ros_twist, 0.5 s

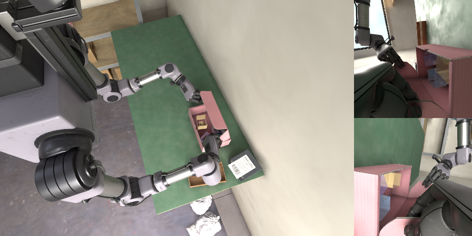R 530 -126 159, 81 27 -52, -30 95 3, 2, tips 15 38 124, 21 55 125, 5 56 126, -12 42 56, -28 39 51. L 532 125 160, 81 -27 -51, 30 95 -4, 0, tips 15 -38 124, 21 -50 126, 5 -52 125, -12 -43 55, -28 -40 51. Base. Camera 267 -379 1057, 10 43 -90, 95 -30 -3

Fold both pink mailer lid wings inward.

right_twist: {linear: {x: -0.014, y: -0.036, z: 0.020}, angular: {x: -0.22, y: 0.00, z: 0.22}}
right_gripper: {position: 0.022}
right_thumb: {thumb_x: 0.000, thumb_y: -0.023, thumb_z: 0.000}
right_index: {index_x: 0.002, index_y: 0.017, index_z: 0.000}
right_middle: {middle_x: 0.000, middle_y: 0.018, middle_z: -0.001}
right_ring: {ring_x: 0.000, ring_y: -0.005, ring_z: 0.016}
right_little: {little_x: 0.000, little_y: -0.004, little_z: 0.014}
left_twist: {linear: {x: 0.008, y: 0.025, z: 0.003}, angular: {x: 0.20, y: -0.01, z: -0.22}}
left_gripper: {position: 0.000}
left_thumb: {thumb_x: 0.002, thumb_y: 0.000, thumb_z: 0.000}
left_index: {index_x: 0.000, index_y: 0.002, index_z: -0.001}
left_middle: {middle_x: 0.000, middle_y: -0.001, middle_z: 0.002}
left_ring: {ring_x: 0.000, ring_y: 0.000, ring_z: 0.000}
left_little: {little_x: 0.000, little_y: 0.000, little_z: 0.000}
cmd_vel: {linear: {x: 0.000, y: 0.000}, angular: {z: 0.000}}
